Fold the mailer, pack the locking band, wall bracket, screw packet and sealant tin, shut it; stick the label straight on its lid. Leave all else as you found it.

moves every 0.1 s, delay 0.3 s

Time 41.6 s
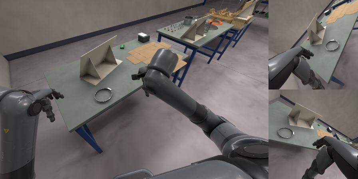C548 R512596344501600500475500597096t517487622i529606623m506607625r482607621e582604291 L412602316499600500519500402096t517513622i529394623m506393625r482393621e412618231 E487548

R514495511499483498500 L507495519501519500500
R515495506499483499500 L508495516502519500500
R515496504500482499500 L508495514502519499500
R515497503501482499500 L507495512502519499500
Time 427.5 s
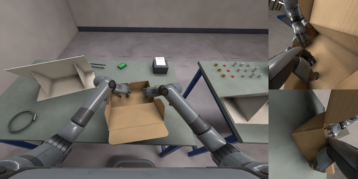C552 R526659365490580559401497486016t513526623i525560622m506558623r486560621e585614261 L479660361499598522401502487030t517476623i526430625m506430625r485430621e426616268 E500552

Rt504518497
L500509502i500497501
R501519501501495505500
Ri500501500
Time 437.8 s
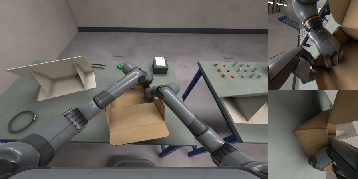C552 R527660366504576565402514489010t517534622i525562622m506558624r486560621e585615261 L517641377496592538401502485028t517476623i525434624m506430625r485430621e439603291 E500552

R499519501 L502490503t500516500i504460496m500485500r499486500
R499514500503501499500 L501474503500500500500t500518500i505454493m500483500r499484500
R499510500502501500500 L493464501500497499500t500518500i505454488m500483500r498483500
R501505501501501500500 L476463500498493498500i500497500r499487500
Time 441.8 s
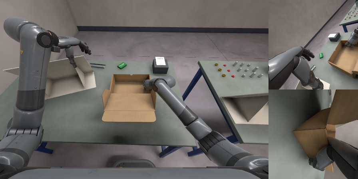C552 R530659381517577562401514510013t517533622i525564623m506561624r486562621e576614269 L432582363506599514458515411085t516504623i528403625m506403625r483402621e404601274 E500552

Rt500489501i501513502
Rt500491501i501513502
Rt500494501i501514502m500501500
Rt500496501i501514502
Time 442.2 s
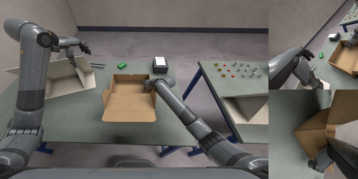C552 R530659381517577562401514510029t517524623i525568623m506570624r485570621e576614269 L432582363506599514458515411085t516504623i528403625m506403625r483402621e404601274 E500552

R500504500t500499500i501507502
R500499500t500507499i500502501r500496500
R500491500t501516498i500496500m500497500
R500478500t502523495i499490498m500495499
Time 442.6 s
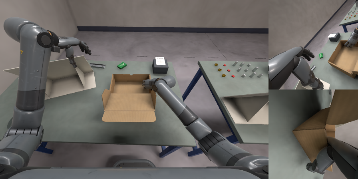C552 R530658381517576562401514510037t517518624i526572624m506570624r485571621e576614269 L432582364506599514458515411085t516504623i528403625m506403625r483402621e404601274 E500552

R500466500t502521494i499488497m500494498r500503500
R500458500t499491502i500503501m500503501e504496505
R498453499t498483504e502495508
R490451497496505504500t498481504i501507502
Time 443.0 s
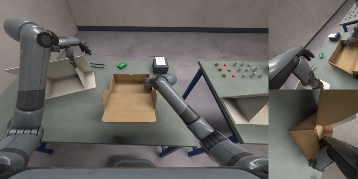C552 R530650381517577562401514510010t518539620i525564623m506566623r486568621e578613269 L432583363506599514458515411085t516504623i528403625m506403625r483402621e404600273 E500552

R482453495491511508500t500493501i500502500
R477458494489513509500
R477464494490513509500t500501500
R478469493490513509500t500501500
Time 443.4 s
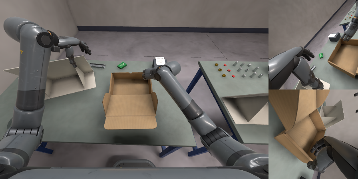C552 R525629379517581556402508517033t516521624i526571625m506571625r485571621e576611274 L432582363506599514458515411085t516504623i528403625m506403625r483402621e404600273 E500552

R478473493489514509500
R478478493490513509500
R478481494490513509500e484495510
R478483493490513509500e490493511
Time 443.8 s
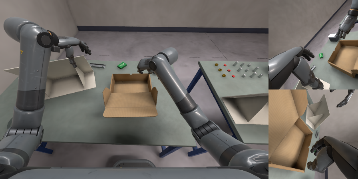C552 R516615376514591539407499536032t517522624i526571624m506571625r485571621e568609280 L432583363506599514458515411085t516504623i528403625m506403625r483402621e404600273 E500552

R478483493490513509500e495491512 L500500500
R479483493490513509500e496490512
R479483493490513509500e497490512 Le503502501
R478481493489513509500e495490512
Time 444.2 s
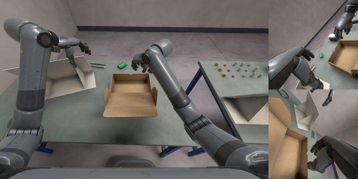C552 R506607372507597522416494555032t517522624i526571624m506571625r485571621e563606285 L432583363506599514458515411085t516504623i528403625m506403625r483402621e404601273 E500552

R481481494490512509500e495490512
R488488496494507505500e498493507
R496496498
hold
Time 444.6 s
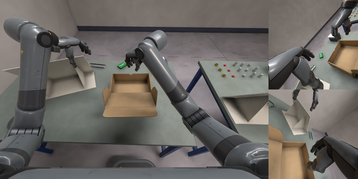C552 R496599369496600506430493571032t517522624i526571624m506571625r485571621e561602290 L432583363506599514458515411085t516504623i528403625m506403625r483402621e405601274 E500552

hold
hold
hold
R500499500
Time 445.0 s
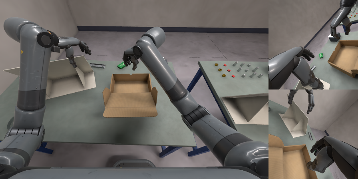C552 R495599368495600505431494572032t517522624i526571624m506571625r485571621e561601291 L432583363506599514458515411085t516504623i528403625m506403625r483402621e405601274 E500552

R500498499
hold
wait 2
Re507498502
Re521490506
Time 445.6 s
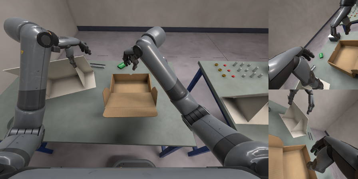C552 R495598368495600505431494572032t517522624i526571624m506571625r485571621e561601291 L432583363506599514458515411085t516504623i528403625m506403625r483402621e405601274 E500552

Re531482509
Re533477510
Re531476509
R500500499500500501500e529473509
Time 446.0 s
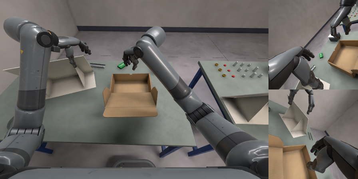C552 R495598368496600505431494572032t517522624i526571624m506571625r485571621e568597294 L432583363506599514458515411085t516504623i528403625m506403625r483402621e405601274 E500552

Re527470508
Re523470507
hold
hold
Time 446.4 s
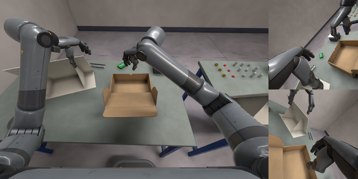C552 R495598368496600505431493572032t517522624i526571624m506571625r485571621e581585298 L432583363506599514458515411085t516504623i528403625m506403625r483402621e405601274 E500552

R500500500
hold
hold
Le496498499
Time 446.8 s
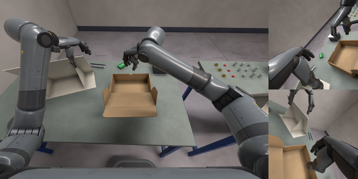C552 R495598368495600505431493572032t517522624i526571624m506571625r485571621e584581299 L432583363506599514458515411085t516504623i528403625m506403625r483402621e405601274 E500552

Le483490494
Le472482489
Le468477487
Re502497501 Le469474487
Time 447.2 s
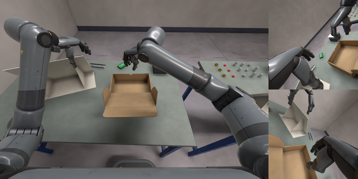C552 R495598368495600505431493572032t517522624i526571624m506571625r485571621e584581298 L432583363506599514458515411085t516504623i528403625m506403625r483402621e401599272 E500552

Le472472487
Le475470488
Le477468488
Le479467489
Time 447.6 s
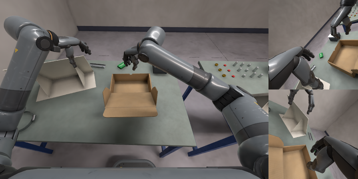C552 R495598368495600505431493572032t517522624i526571624m506571625r485571621e585580299 L432583363505599514458515411085t516504623i528403625m506403625r483402621e388588267 E500552

L499500499500499500500e482465490
Le487470492
hold
hold
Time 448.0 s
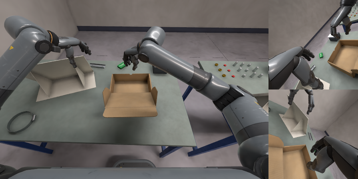C552 R495598368495600505431493572032t517522624i526571624m506571625r485571621e585580299 L432582363505599513458514410085t516504623i528403625m506403625r483402621e379573262 E500552

hold
hold
B500500501
L500500500 B500500507
B500500516
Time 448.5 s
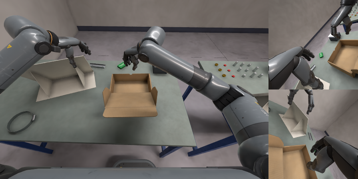C552 R495598368495600505431493572032t517522624i526571624m506571625r485571621e584580299 L432583363505599514458515410085t516504623i528403625m506403625r483402621e378569261 E500552

B500500527
R498500500 L498500499 B500500535
B500500543
L498500499 B500500550
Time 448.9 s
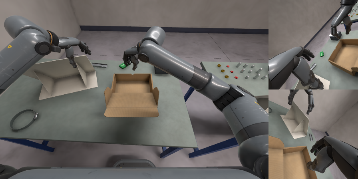C552 R495598368495600505431493572032t517522624i526571624m506571625r485571621e584580299 L432583363505599514458514410085t516504623i528403625m506403625r483402621e377569261 E500552

R499499499 B500500556
B500500561
B500500567
B500500573
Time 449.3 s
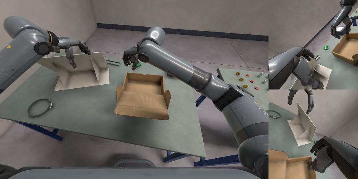C552 R495598368495600505431493572032t517522624i526571624m506571625r485571621e584580299 L431583363505599514458515410085t516504623i528403625m506403625r483402621e377569261 E500552

R499500500 B500500577
L499499499 B500500580
B500500581
B500500582
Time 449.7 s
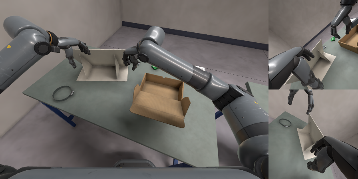C552 R494598368495600505431493572032t517522624i526571624m506571625r485571621e584580299 L431583363505599514458514410085t516504623i528403625m506403625r483402621e377569261 E500552

B500500582
B500500580
B501500578
B501500575
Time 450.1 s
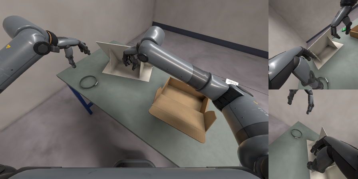C552 R494598368495600505431493572032t517522624i526571624m506571625r485571621e584580299 L431583363505599514458515410085t516504623i528403625m506403625r483402621e378569261 E500552

B500500570
L501500500 B500500565
B500500560
B500500554
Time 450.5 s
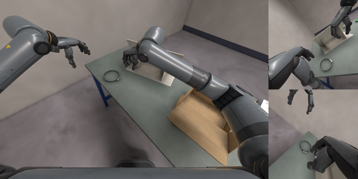C552 R494598368495600505431493572032t517522624i526571624m506571625r485571621e584580299 L431583363505599514458515410085t516504623i528403625m506403625r483402621e378569260 E500552

R501500500 L501500500 B500500545
B500500538
R502500500 B500500530
B500500521
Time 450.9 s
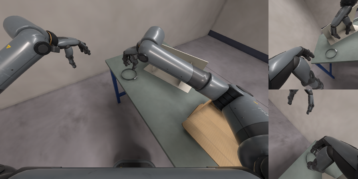C552 R494598368495600505431493572032t517522624i526571624m506571625r485571621e584580299 L431583363505599514458515410085t516504623i528403625m506403625r483402621e378569261 E500552

B500500512
R502500500 L502500501 B501500504
B508500500
B520500499
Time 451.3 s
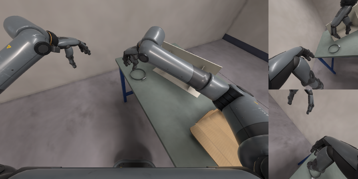C552 R495598368495600505431493572032t517522624i526571624m506571625r485571621e584580299 L432583363505599514458515410085t516504623i528403625m506403625r483402621e378569261 E500552

B533500499
B543500500
B551500500
L500501502 B557500500
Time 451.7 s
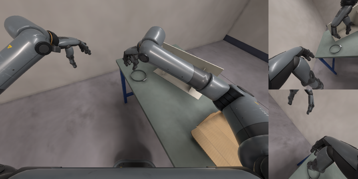C552 R495597368495600506431492572032t517522624i526571624m506571625r485571621e584580300 L432582364505599514458515410085t516504623i528403625m506403625r483402621e378570263 E500552

B560500500
R500499499 B561500500
B558500500
B553500500
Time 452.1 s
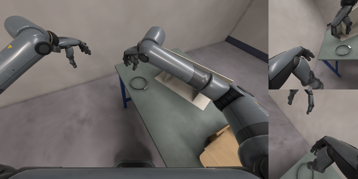C552 R495598368495600505431493572032t517522624i526571624m506571625r485571621e584580299 L432582364505599514458515410085t516504623i528403625m506403625r483402621e378569262 E500552

B546500500
B536500500
B524500500
B511500500
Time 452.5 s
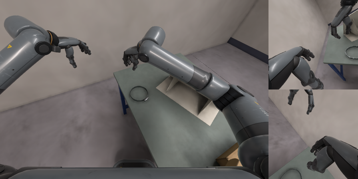C552 R495598368495600504431493572032t517522624i526571624m506571625r485571621e584580298 L432583363505599513458514410085t516504623i528403625m506403625r483402621e378569260 E500552

hold
hold
hold
hold
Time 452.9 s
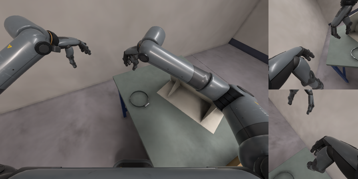C552 R495598368495600505431493572032t517522624i526571624m506571625r485571621e584580299 L432583363505599513458514410085t516504623i528403625m506403625r483402621e378569261 E500552

hold
hold
hold
R500519498
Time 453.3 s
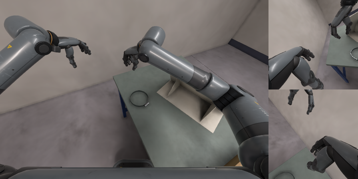C552 R495598368495600505431493572032t517522624i526571624m506571625r485571621e584580298 L432583363505599514458515410085t516504623i528403625m506403625r483402621e378569261 E500552

R499539498
R499548498
R499547499500501500500
R499547498
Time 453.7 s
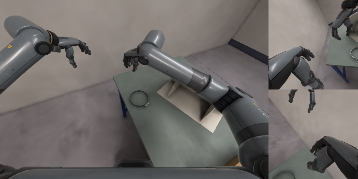C552 R495606368495600505431493572032t517522624i526571624m506571625r485571621e585583297 L432582364505599514458515410085t516504623i528403625m506403625r483402621e378569262 E500552

R499546497
R500546497
R499543498
R500527499
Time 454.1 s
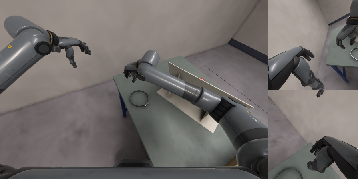C552 R494627367495600505432493573032t517522624i526571624m506571625r485571621e584592292 L432583363505599514458515410085t516504623i528403625m506403625r483402621e378569261 E500552

hold
hold
hold
hold
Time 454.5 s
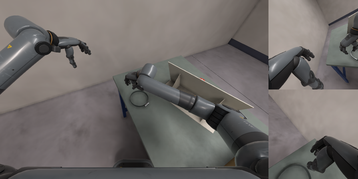C552 R494639366495600505431493573032t517522624i526571624m506571625r485571621e582596289 L432583363505599514458515410085t516504623i528403625m506403625r483402621e378569261 E500552

hold
R501522500
R502542499
R502544499
R501534500
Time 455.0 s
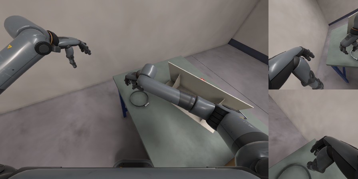C552 R494640367495600505432493573032t517522624i526571624m506571625r485571621e582597288 L432583363505599514458515410085t516504623i528403625m506403625r483402621e378569261 E500552

R500525499
R500516499e497503498
R500507500501501500500
hold
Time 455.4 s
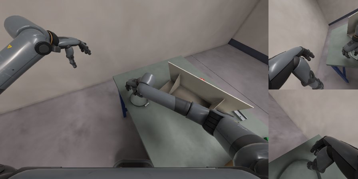C552 R495657366495600504431494573032t517522624i526571624m506571625r485571621e578602285 L432583363505599514458515410085t516504623i528403625m506403625r483402621e378569261 E500552

hold
hold
Rt500503500i500498500m500497500r500497500
Rt500506500i500496500m500494500r500495500
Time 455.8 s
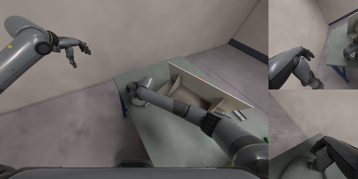C552 R495660366495600505432493573032t517522624i526571624m506571625r485571621e578602285 L432583363505599514458515410085t516504623i528403625m506403625r483402621e378569261 E500552

Ri500496500
Rt500505500i500496500m500494500r500495500
Rt500504500i500496500m500494500r500495500
Rt500504500i500496500m500494500r500495500
Rt500505500i500496500m500494500r500495500
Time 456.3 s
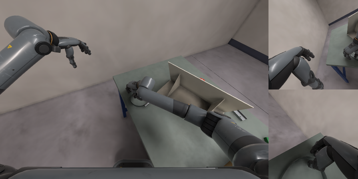C552 R495660366495600505432493573021t517528624i525567624m506565625r486566621e578602285 L432583363505599514458515410085t516504623i528403625m506403625r483402621e378569261 E500552

Rt500505500i500496500m500494500r500495500
Rt500505500i500496500m500494500r500495500
Rt500505500i500495500m500494500r500495500
Rt500501500i500495500m500499499r500495500
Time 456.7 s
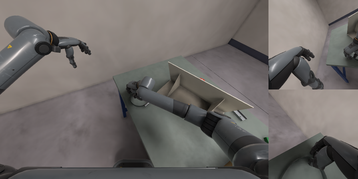C552 R495660366495600505432493573010t517533624i525562625m506557625r486560621e578602285 L432583363505599514458515410085t516504623i528403625m506403625r483402621e378569261 E500552

Ri500495500r500495500
Rt500500499i500495500
Ri500495500
Rt501512497i500496498m500496499r500497500
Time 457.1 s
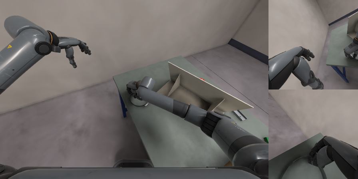C552 R495660366495600505432493573005t517535624i524556625m506555625r487553621e578602285 L432583363505599514458515410085t516504623i528403625m506403625r483402621e378569261 E500552

Rt502523492i499491495m500494497
Rt504530487i499488493m500491495r500495498
Rt504526488m500491495r500495497
Rt503522491i499487494m500491496r500496498
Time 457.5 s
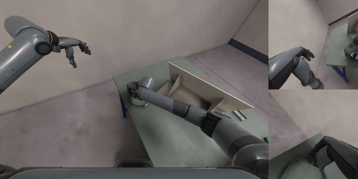C552 R495660366495600505432493573000t517538623i524553624m506555625r487551621e578602285 L432583363505599514458515410085t516504623i528403625m506403625r483402621e378569261 E500552

Rt502516494i499489496m500493498r500499500
Rm500493497
hold
Rr500498499
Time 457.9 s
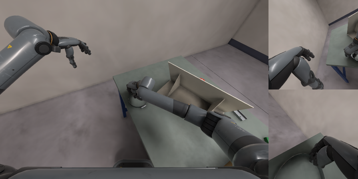C552 R495660366495600505432493573000t517539623i524553624m506554624r487549620e578602285 L432583363505599514458515410085t516504623i528403625m506403625r483402621e378569261 E500552

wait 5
R500499500
R500492500
R500483500
R501471500
R500463500t502518493i499490495m500494497r500500501
